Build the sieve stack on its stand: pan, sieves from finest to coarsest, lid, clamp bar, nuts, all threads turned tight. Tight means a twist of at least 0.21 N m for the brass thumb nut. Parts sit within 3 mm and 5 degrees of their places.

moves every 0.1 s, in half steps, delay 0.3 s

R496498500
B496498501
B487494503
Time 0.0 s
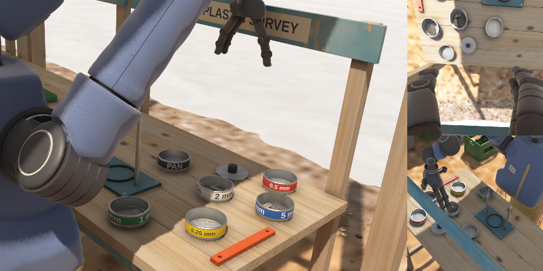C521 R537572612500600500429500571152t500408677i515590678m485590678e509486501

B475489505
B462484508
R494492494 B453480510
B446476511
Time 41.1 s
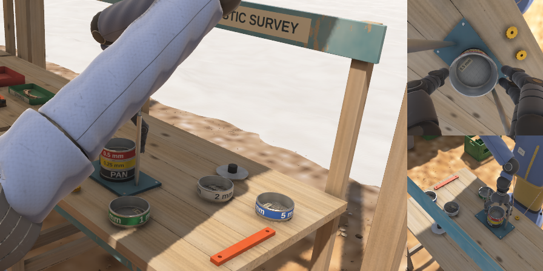C521 R449638575500600500400500500112t500431676i515566678m485566678e502515485

R498436494e493470476
R499422491e492466470
R502414489e488462465
R503402486e486456458
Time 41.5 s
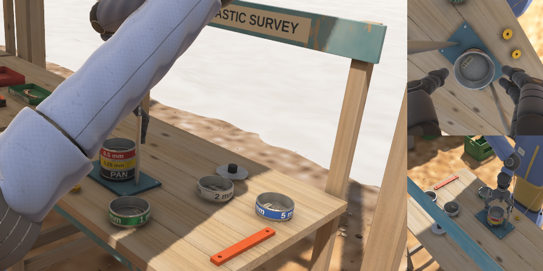C521 R449630574500600500400500500112t500431676i515566678m485566678e501511482

R502396482e484454455
R504400473e486456451
R507412464e493460450
R510432457e503468450
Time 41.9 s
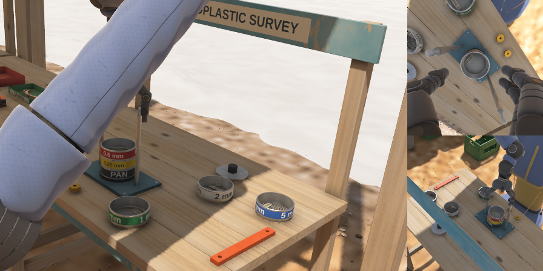C521 R450609571500600501400500500112t500431676i515566678m485566678e497500472

R511448452e511476449
R512474446e523490451
R516494441e535500452
R516522438e546512457
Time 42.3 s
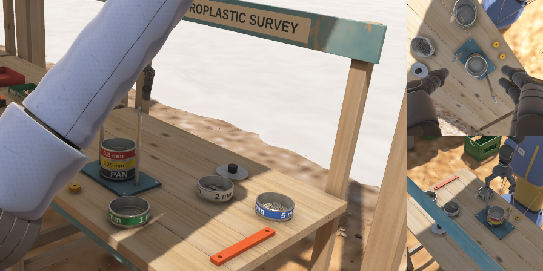C521 R452594562500600501400500500112t500431676i515566678m485566678e496492460

R517542436e554520461
R515562437e561532469
R514574438e563538475
R515584439e560542479
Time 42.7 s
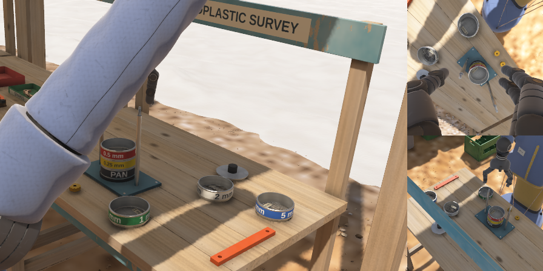C521 R456597550500600501400500500112t500431676i515566678m485566678e504493450

R514584442e557544481
R514588442e558548483
R513586443e555546485
R514582445e550546485
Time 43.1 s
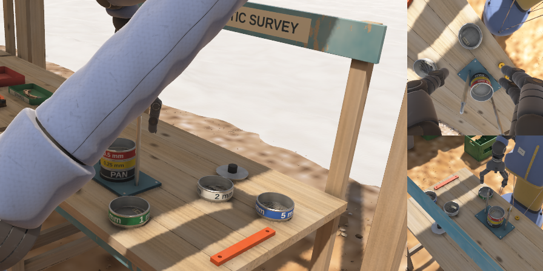C521 R459612538500600500400500500112t500431676i515566678m485566678e513498446

R511574449e546544486
R509566456e540540488
R508556461e534536489
R506544469e528530491
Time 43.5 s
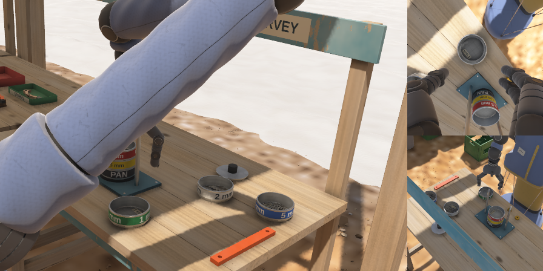C521 R463632525500600500400500500112t500431676i515566678m485566678e526509443

R504534478e523524492
R502522484
R501514490
R499504496
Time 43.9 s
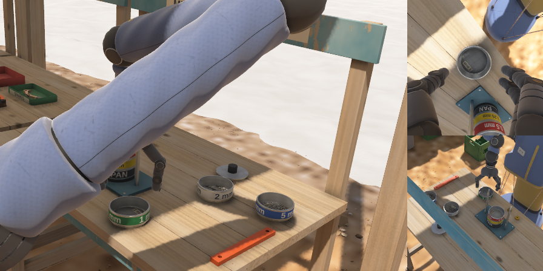C521 R465642519500600500400500500112t500431676i515566678m485566678e530514442

hold
hold
R496504501
R496514501
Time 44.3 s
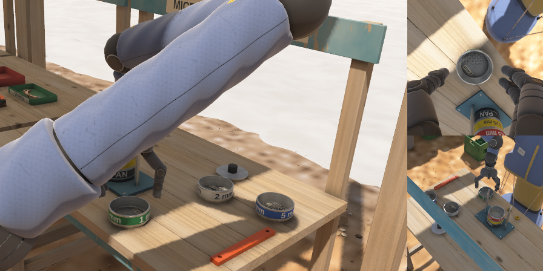C521 R465644517500600500400500500112t500431676i515566678m485566678e531515442

R497528499
R496538498t500508500i500496500m500496500
R496542498t500509500i500495500m500495500e516528516
R496542498t500507500e513526515
R497530499t500502500i500495500m500495500e512522511
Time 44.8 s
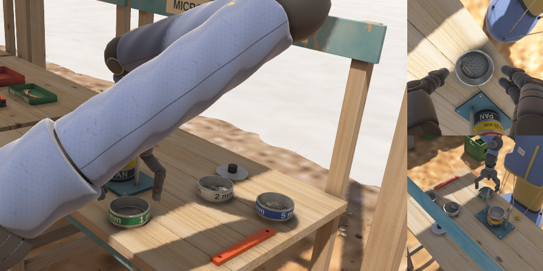C521 R465648517500600500400500500112t500431676i515566678m485566678e533519445

R497520499t500496500i500495500m500495500e512520507
R497508499i500495500m500499500e509512499
Ri500495500m500501500
Ri500495500
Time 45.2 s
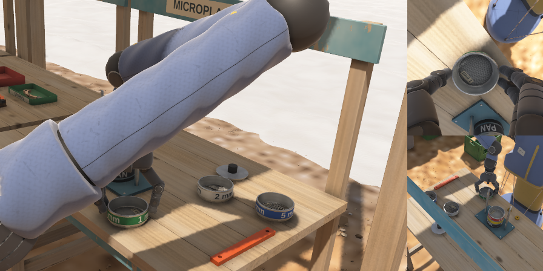C521 R465656517500600500400500500100t500438676i515560678m485561678e534522449

Ri500495500
Rt500503500i500499500m500499500
Rt500508501i500498500m500496500
Rt500512501i500495500m500493500
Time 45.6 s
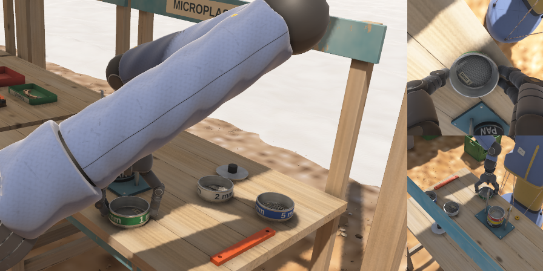C521 R465657517500600500400500500101t500435676i515556678m485561678e534522449

Rt500513500i500492500m500492500
Rt500511500i500490500m500493500
R498494501t500511500i500488500m500492500
R497486502
R496474505
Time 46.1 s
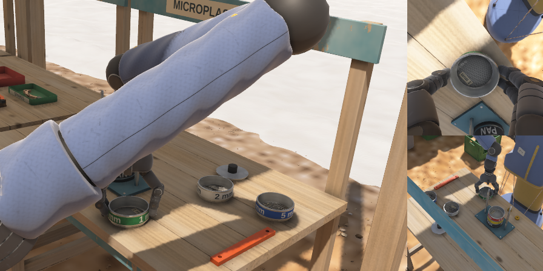C521 R465657517500600500400500500096t500439677i515556678m485559678e534522449

R494462509
R495448513
R492434517e485468478
R491422523e480460477
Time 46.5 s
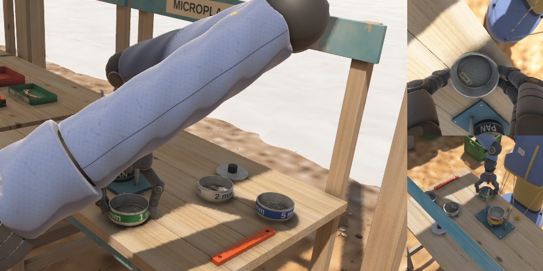C521 R465654518500600500400500500096t500438677i515555678m485558678e533520447

R489410527e477458477
R488402529e473458477
R488396532e469456480
R487394535e467456484
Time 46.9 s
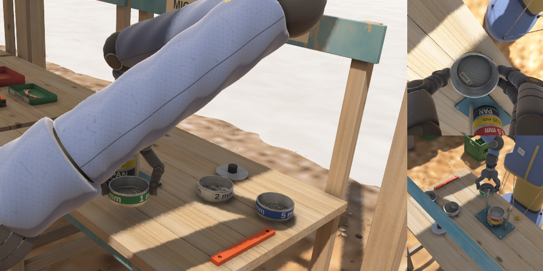C521 R464642521500600500400500500096t500438677i515555678m485558678e529514444

R487394535e464456486
R487394535e461456488
R487396535e458458492
R487398538e456460496
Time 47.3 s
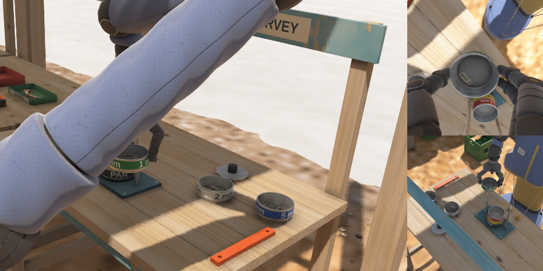C521 R462618529500600500400500500096t500438677i515555678m485558678e520501440

R485404542e452462504
R482418548e451468516
R480428557e445468525
R480442567e425458529
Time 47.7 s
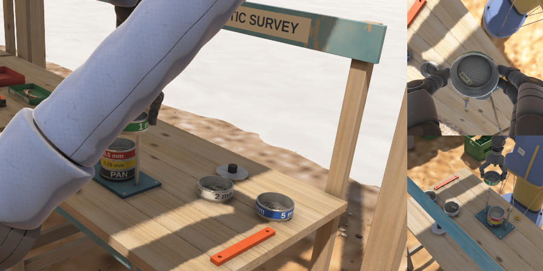C521 R460599535500600500400500500096t500438677i515555678m485558678e512494439

R477454573e422464538
R475472577e439484553
R475494577e460504563
R477520573e477516566
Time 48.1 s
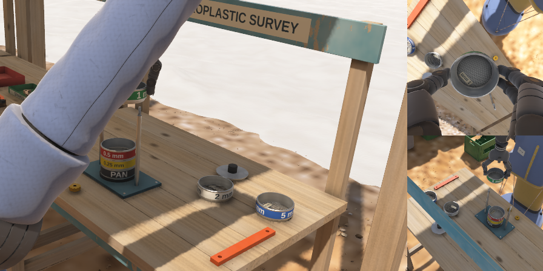C521 R457583549500600500400500500096t500438677i515555678m485558678e494483446

R478538568
R481554554
R485568542
R488584529
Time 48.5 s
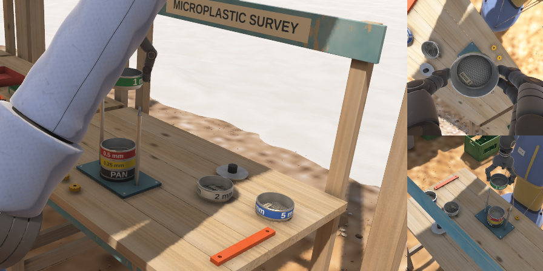C521 R452584565500600499400500500096t500438677i515555678m485558678e486485460

R490594521
R493596512
R494592506
R495582503
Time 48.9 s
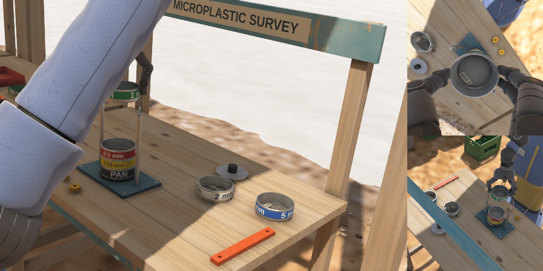C521 R450596573500600499400500501096t500438677i515555678m485558678e488491468

R496570501
R496554501500502500500
R497542499
R497528499
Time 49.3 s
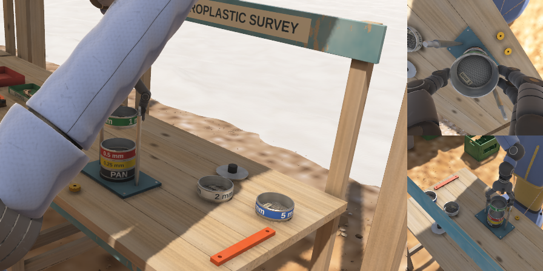C521 R449616575500600500400500500096t500438677i515555678m485558678e494502477

R497516499
hold
hold
R498498501
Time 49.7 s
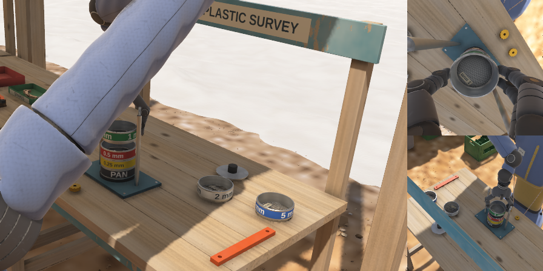C521 R449626575500600499400500501096t500438677i515555678m485558678e497507480

hold
hold
hold
R496500498
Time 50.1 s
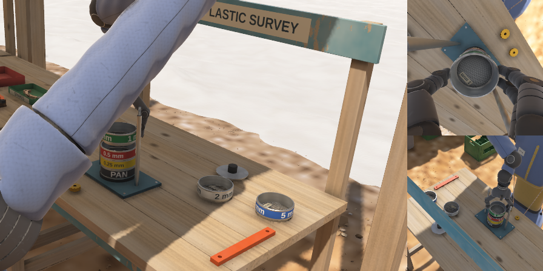C521 R449627575500600500400500501096t500438677i515555678m485558678e498508481

R497504495
R497506495
R498508497
R497508499
R497508499
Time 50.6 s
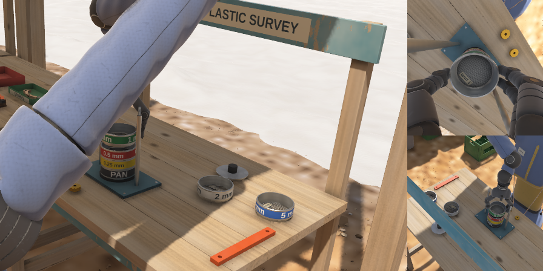C521 R449628574500600500400500501096t500438677i515555678m485558678e499508481

R496508501
R497508499
R497508499
R497508499
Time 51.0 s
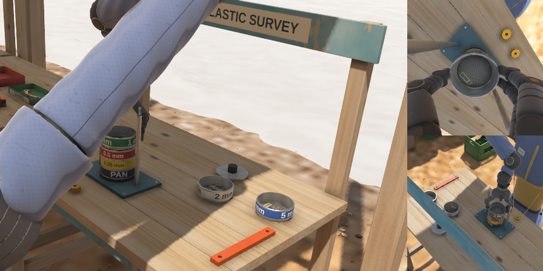C521 R449630574500600500400500501096t500438677i515555678m485558678e499509481

R497506499
hold
hold
Rt500506500i500495500m500496500
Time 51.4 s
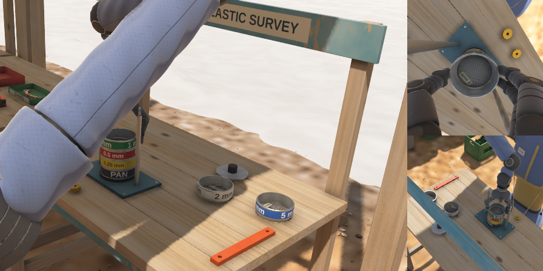C521 R449632574500600500400500501096t500438677i515555678m485558678e500510482

Rt500501500i500500501m500500501
Rt500498500i500502500m500502500
Rt500497500i500503500m500503500
Rt500496500i500503500m500504500
Rt500493500i500509500m500507500
Rt500496500
Rt500498500
Rt500501500
R497496499
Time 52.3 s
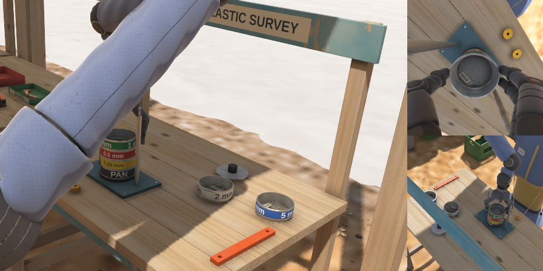C521 R449632574500600500400500501109t500432677i515562679m485564678e500511482

R497492499
R497484499e500494493
R497474499e497488488
R502462499e496484483
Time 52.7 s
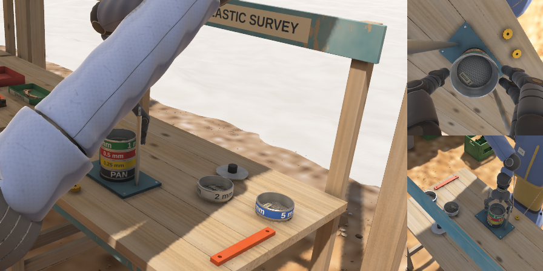C521 R449632574500600500400500501112t500432677i515566679m485567678e500511482

R509448496e499478477
R518436495500500500500e500474471
R527426494e500470464
R538418492e498466458
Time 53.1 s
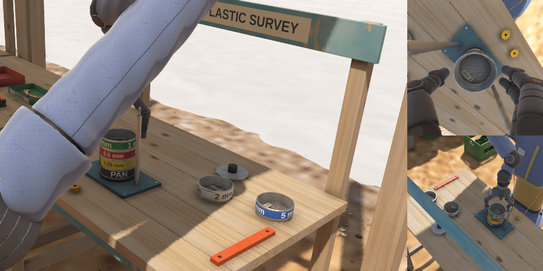C521 R450625574500600500400500501112t500432677i515566679m485567678e498506478

R550414488e499464452
R559414487e499466452
R571424484e502472453
R580434482e506476455
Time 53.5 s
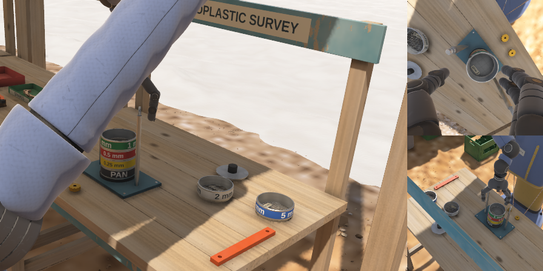C521 R457610573500600500400500501112t500432677i515566679m485567678e498500472

R581454481e512486461
R583472480e518494466
R581500481e527506475
R578518484e533514480
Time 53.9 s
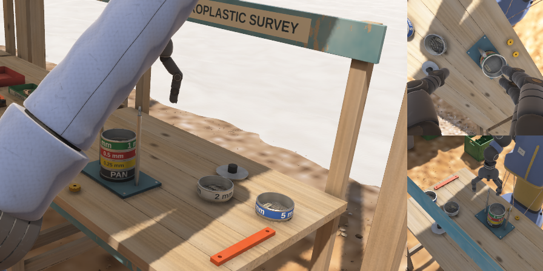C521 R475594569499600500400499501112t500432677i515566679m485567678e499493459

R575542483
R571560484
R566578484
R560586486e555546496
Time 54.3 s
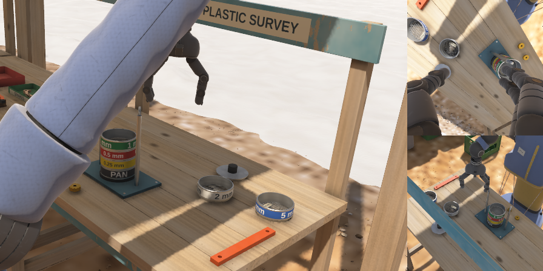C521 R490596565499600500400499501112t500432677i515566679m485567678e503493455

R556594486e553548500
R554596488e552552501
R552592487e550554503
R547586488e559566501
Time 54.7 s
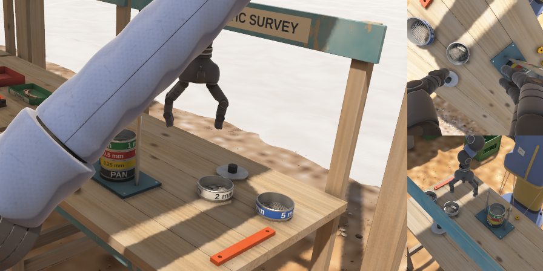C521 R506616562499600500400499501112t500432677i515566679m485567678e516503453

R541572489502500499500e562572499
R537564490
R527550494
R521538495
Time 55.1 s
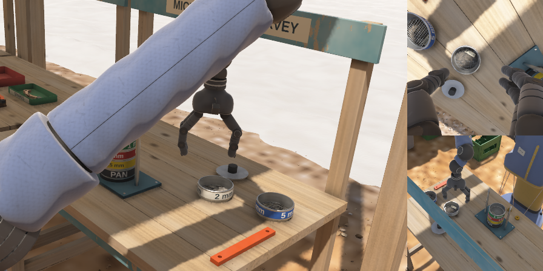C521 R517635559500600500400500501112t500432677i515566679m485567678e527516453

R512524497
R508514497
hold
hold
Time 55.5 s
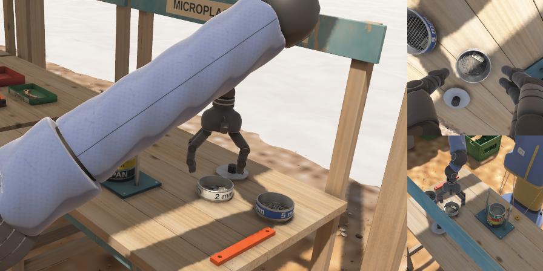C521 R522644558500600500400500501112t500432677i515566679m485567678e531522453

hold
R497498499
hold
R496504501
R494510499
R493524500
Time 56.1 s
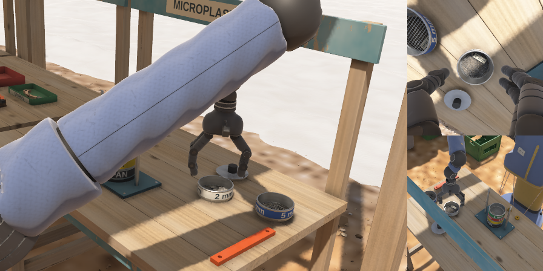C521 R522645558500600500400500501112t500432677i515566679m485567678e531522453

R496534501t500505500i500497500m500496500
R496540501t500506500
R494538499t500505500i500496500m500496500e521540510
R494528499i500496500m500495500e525544505
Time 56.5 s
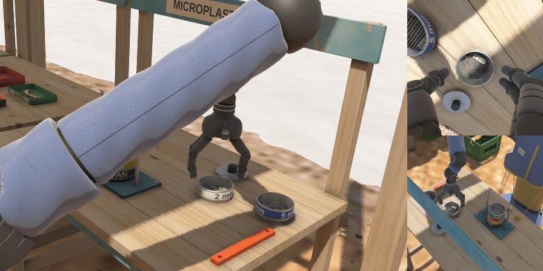C521 R522649558500600500400500501112t500432677i515566679m485567678e533525454

R497518499t500497500i500496500e521538503
R497508499i500496500m500495500
Ri500496500m500495500
Ri500496500m500501500
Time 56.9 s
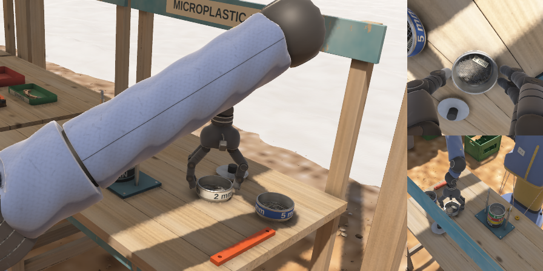C521 R522656558500600500400500501102t500437677i515562678m485561678e536532455

Rt500499500i500496500m500501500
Ri500496500m500502500
Ri500496500
Ri500496500
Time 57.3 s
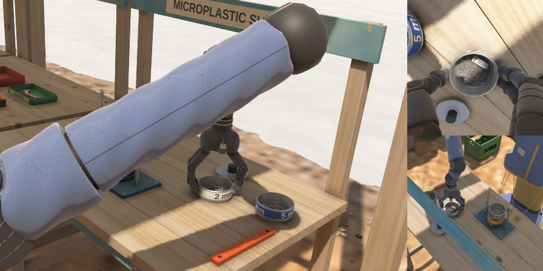C521 R521657558500600500400500501102t500434677i515557678m485559678e537532456

Ri500496500
Rt500506500i500499500m500498500
Rt500511500i500496500m500495500
Rt500515500i500493499m500492500
Rt500512500i500491499m500493500
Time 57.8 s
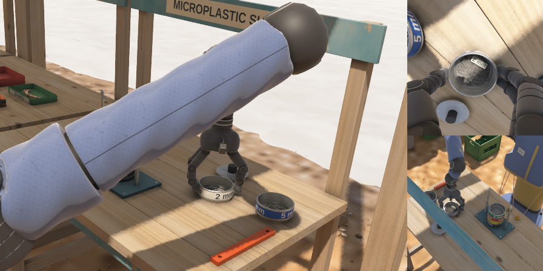C521 R521657558500600500400500501101t500433677i515554678m485560678e537532455

Rt500512500i500488499m500492500
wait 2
R496492501
R494484502
R489472502
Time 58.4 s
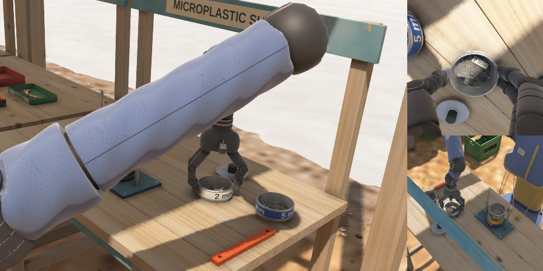C521 R521657558500600500400500501096t500437676i515555678m485557678e537532455

R485460503
R478446503
R470434506
R464418507e476462500
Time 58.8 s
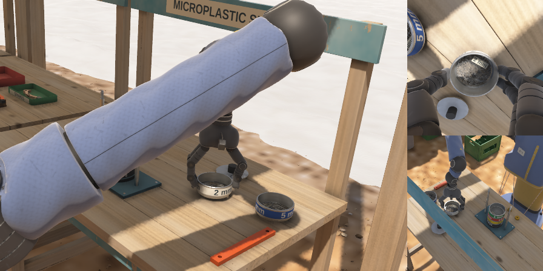C521 R520653558500600500400500501096t500437676i515555678m485557678e536531455

R460410508e469456501
R453398510e464452500
R449394510e461452502
R447394511e459452504
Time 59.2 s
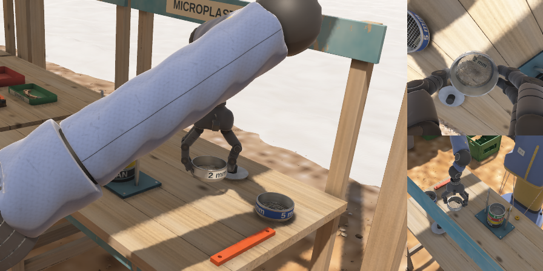C521 R514637560500600500400500501096t500437676i515555678m485557678e530521454

R447392514e445436504
R447394511e431426501
R445394511e432434503
R441398513e436446505
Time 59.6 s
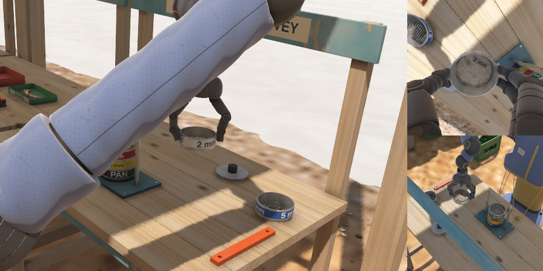C521 R503615562500600500400500501096t500437676i515555678m485557678e520509454

R438408515e426442504
R429420516e423446508
R421430515e437462514
R411444519e450478522
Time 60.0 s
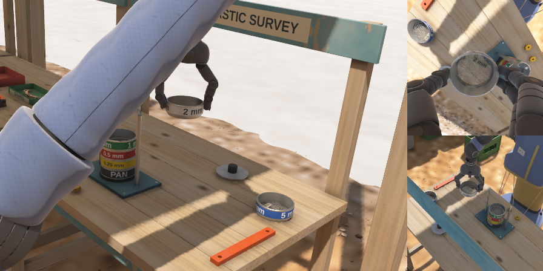C521 R493596564500600500400500501096t500437676i515555678m485557678e509498453

R408460521e459486528
R406480522e466496532
R410502520e477506534
R417526517
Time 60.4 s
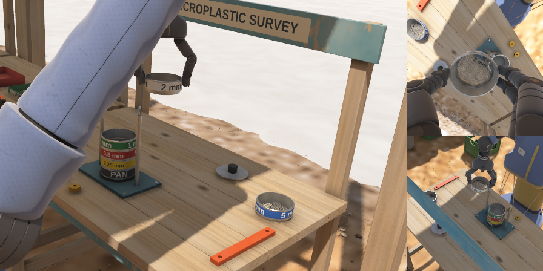C521 R474582569500600500400500501096t500437676i515555678m485557678e491487457

R426542516
R440562511
R451576509
R466584506e532542536
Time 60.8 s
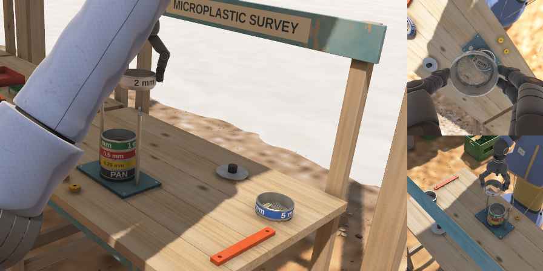C521 R459585572500600500400500501096t500437676i515555678m485557678e487488463

R477588506e532544534
R485582503e533544531
R490572499e531540525
R493556500
